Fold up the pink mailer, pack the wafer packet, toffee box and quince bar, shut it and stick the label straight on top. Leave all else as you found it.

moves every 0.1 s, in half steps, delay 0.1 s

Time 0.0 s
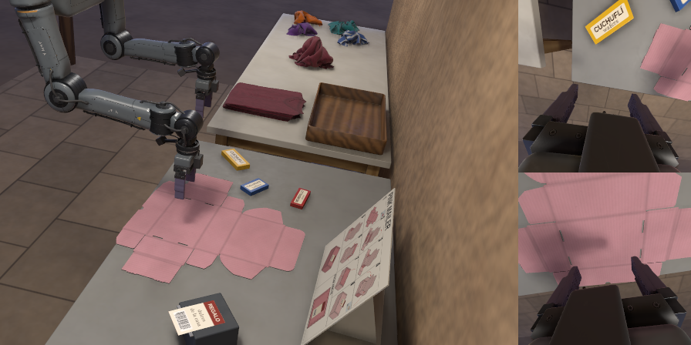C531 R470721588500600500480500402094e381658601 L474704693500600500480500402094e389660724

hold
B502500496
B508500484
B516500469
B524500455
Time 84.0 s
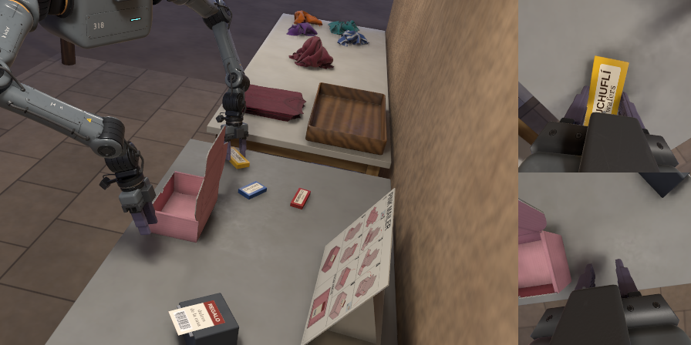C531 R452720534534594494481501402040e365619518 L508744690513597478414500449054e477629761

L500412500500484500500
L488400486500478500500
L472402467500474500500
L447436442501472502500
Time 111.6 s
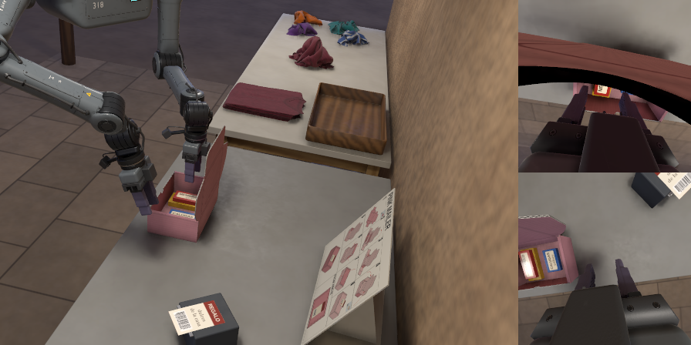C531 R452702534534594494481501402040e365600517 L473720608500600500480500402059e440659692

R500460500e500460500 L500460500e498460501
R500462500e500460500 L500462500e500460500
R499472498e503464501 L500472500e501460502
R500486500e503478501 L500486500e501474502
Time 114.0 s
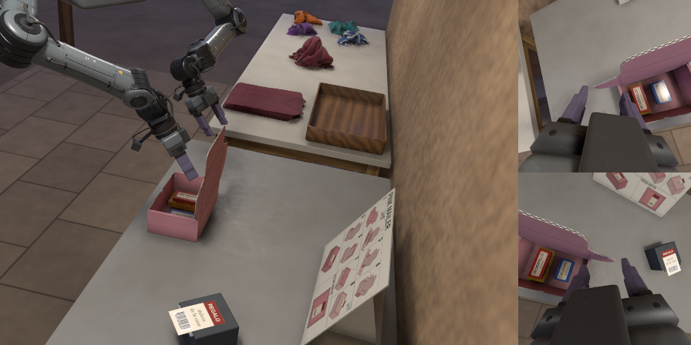C531 R478690557554584489537465414060e389593523 L492690627554584489433535435059e491628717

R512522498462440509500e540482508 L512524493539562493500
R504516500471458506500 L507516496529542494500
L499508498510516497500
R497502499498498501500
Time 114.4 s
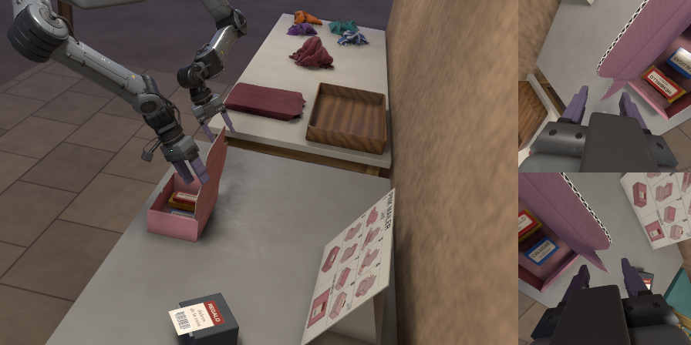C531 R481694556553584489566451443060e395591524 L495694626554584489417549473059e492628714

L500500500500500500500
L500500500
R500500500
R507518501 L504518500
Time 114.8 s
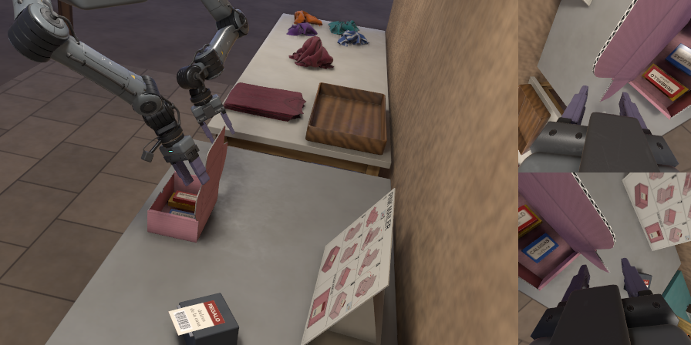C531 R481694556553584489566451443060e394591524 L495694626554584489417550474059e492628714

R515542499500498500500 L512542498
R516550501 L517550498500498500500
R511542499500500500480 L511544499500498500481
R494528501508510498500 L493528504493490504500
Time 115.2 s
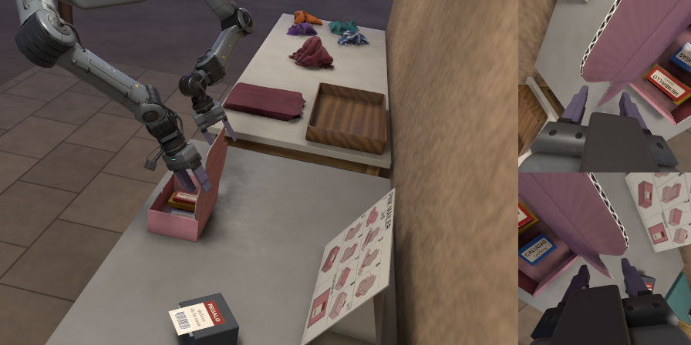C531 R484703556553584489567451444060e398597528 L498703626554583490418550473059e498625708

R477512503516524496466 L477510508484476504467
R463502508524538494500e461514491 L462504509476462506500
R457502513530548493460e454518490 L454504504470452507477
R456504516533554494466e450528495 L452508498465446507500
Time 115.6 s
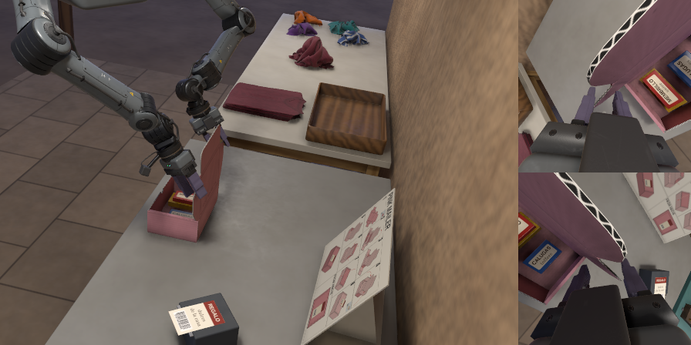C531 R478705557554584489546460421038e390601527 L490705627554584490427540444020e497625708

R456510528536556495474e449534502 L455508492463444508490
R468510533538558491500e456536507 L459508486462442509493
R476510528538560491493e461536512 L466508482461440507494
R483508532537556492494e469536514 L472506476463444506494
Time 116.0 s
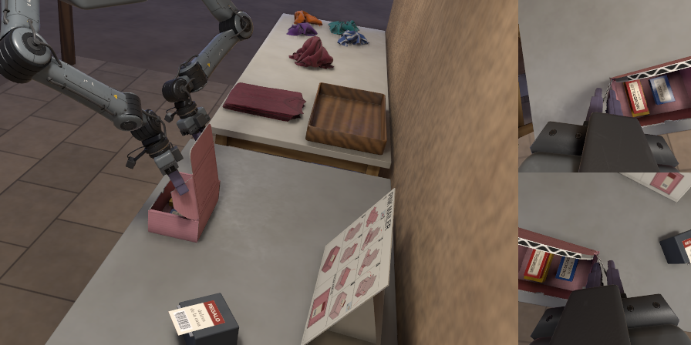C531 R470707564553584490505485401005e380608528 L481707625553584489458515410012e495628703

R490508528532550492500e477532517 L479508477467450506494
R494506523525538496495 L487506480475462504500
R496504518517526498500 L492504484482474505487
R500502509510514497500 L497502495490486503500
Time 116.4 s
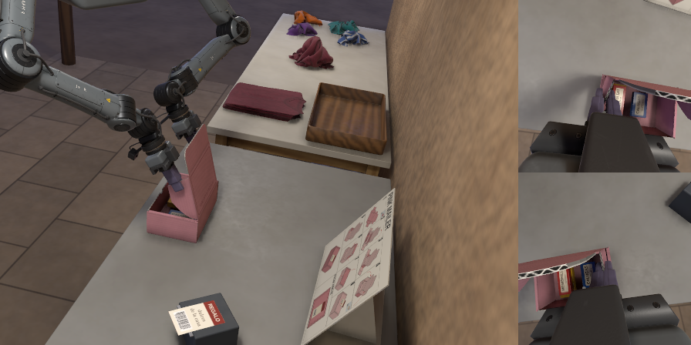C531 R468708568553584489476503403004e376614531 L478708621554584490485497401003e493630698

hold
hold
L501500497500500500500
hold
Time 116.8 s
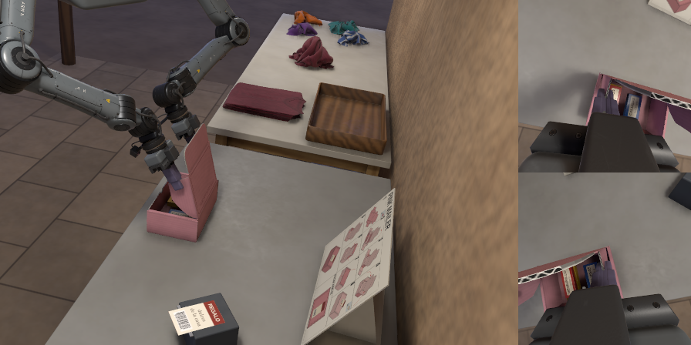C531 R468708569553584488472504404002e376614531 L478708621553584490489495401002e493631698

hold
R493506504502500490500 L491506500494500492500
R485514506499500480500 L483512502492500481500
R476520506498500474500 L476518501491500475500
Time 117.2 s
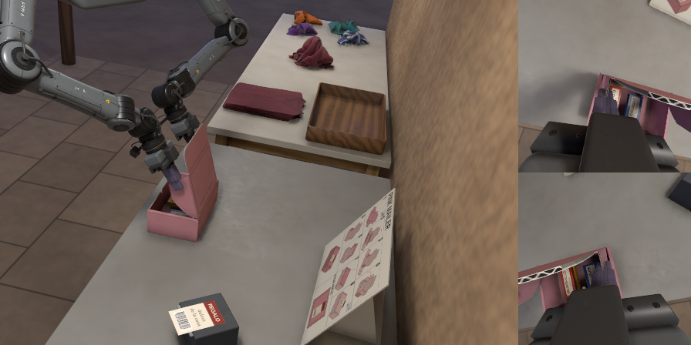C531 R467709569560579487472505404002e374616531 L477710621560580490489495401002e495628691

R474524507498498470500 L475524504490500469500
R471530506498498465500 L475528504490502464500
R473532505496498462500 L475532504489502463500
R476536506494498463500e495552550 L478534505489502463500
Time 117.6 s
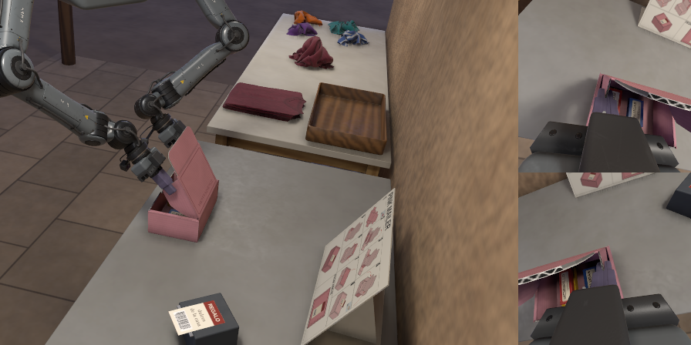C531 R462714570577562484474507404002e369624538 L472714622577562487488493401002e489629668

R479536507495500464500e499554559 L478534505490502464500
R482532505497500468500 L482532505490502469500
R487528505498498474500 L486526503491502473500
R492520502500498482500 L489520501492502481500
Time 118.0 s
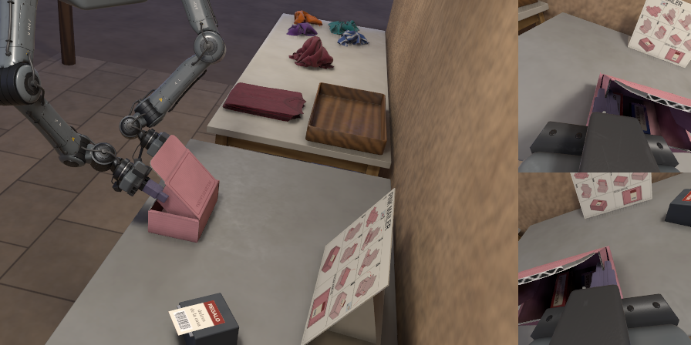C531 R458721570591537481476509403002e368636552 L468721622591538484486492401002e471636660

R495514503500498491500 L494512501494502489500
R498508501501498497500 L496506500
hold
R499502503503498501500
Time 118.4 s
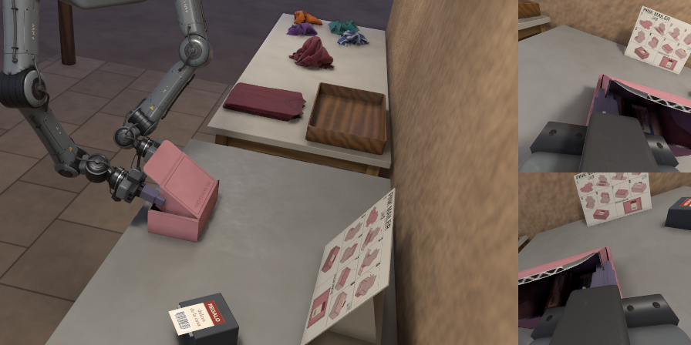C531 R457723571593530480477509403002e368639557 L467723623594530483485491402002e466637660

L497502499498504501500
hold
hold
R499502503503498501516 L497500499498502501516
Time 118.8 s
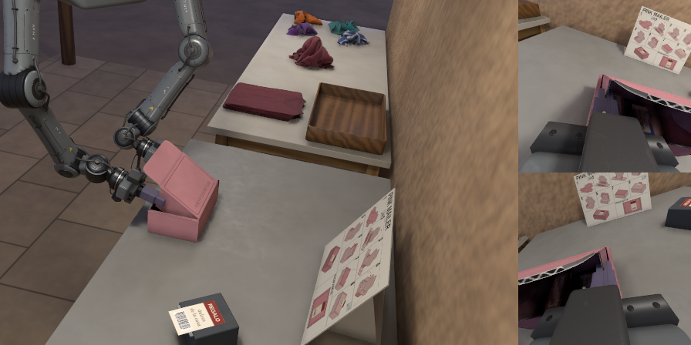C531 R457723571593529480476509403002e368639558 L467723623594530483485491402002e466637660

hold
hold
hold
R502500499501498502500
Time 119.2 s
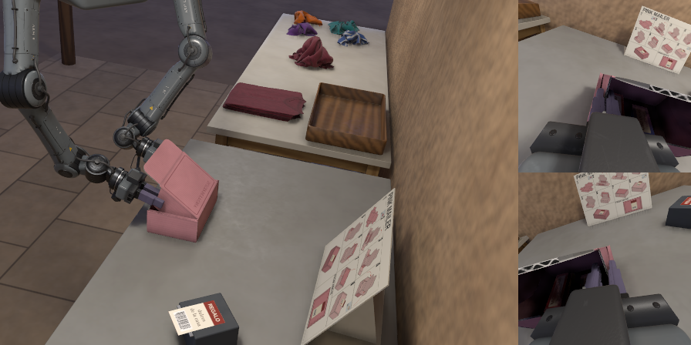C531 R457723571593530481477510403018e368639557 L467723623594530482485490402018e466637660

L502500499
R497498499 L498500501
R477492503 L478494505
R457488509 L455486510
